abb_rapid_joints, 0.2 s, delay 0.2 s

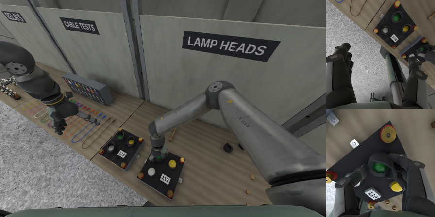R joints 89 -2 -128 97 -53 -6 -115, 395 25 83, 0 -1 -100, 55 -83 1, 51, tips 0 -35 144, 23 25 146, 0 34 146, -23 24 146. L joints 148 63 -142 121 -81 21 -122, 425 381 390, -1 0 -100, 17 -98 0, 126, tips 0 76 145, 23 -74 147, 0 -74 147, -23 -74 147. Torso joints 928. Base. Camera 135 2 805, 69 -1 -73, -1 -100 0
T_ROB_R: MoveAbsJ [88.9,-2.3,-127.7,97.3,-53.1,-5.7,-115.4], vmax, fine, tool0;
T_ROB_R: g_MoveTo 51.1;
T_ROB_R: Set_thumb [0.0,-35.3,144.4];
T_ROB_R: Set_index [23.0,25.5,146.5];
T_ROB_R: Set_middle [0.0,33.5,146.5];
T_ROB_R: Set_ring [-23.0,23.7,146.4];
T_ROB_L: MoveAbsJ [148.5,63.1,-142.1,120.8,-80.7,21.3,-121.9], vmax, fine, tool0;
T_ROB_L: g_MoveTo 126.1;
T_ROB_L: Set_thumb [0.0,75.7,144.9];
T_ROB_L: Set_index [23.0,-74.0,146.6];
T_ROB_L: Set_middle [0.0,-74.0,146.6];
T_ROB_L: Set_ring [-23.0,-74.0,146.6];
Set_torso [927.8];
Set_base [0.0,0.0,0.0];

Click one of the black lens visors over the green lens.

T_ROB_R: MoveAbsJ [86.6,-1.9,-127.0,95.3,-53.8,-6.5,-117.4], vmax, fine, tool0;
T_ROB_R: g_MoveTo 35.5;
T_ROB_R: Set_thumb [0.0,5.3,126.6];
T_ROB_R: Set_index [23.0,1.5,138.4];
T_ROB_R: Set_middle [0.0,9.5,140.5];
T_ROB_R: Set_ring [-23.0,0.7,138.4];
T_ROB_L: MoveAbsJ [148.5,62.6,-141.9,120.1,-80.9,21.9,-122.3], vmax, fine, tool0;
Set_torso [923.7];
Set_base [0.0,0.1,0.0];
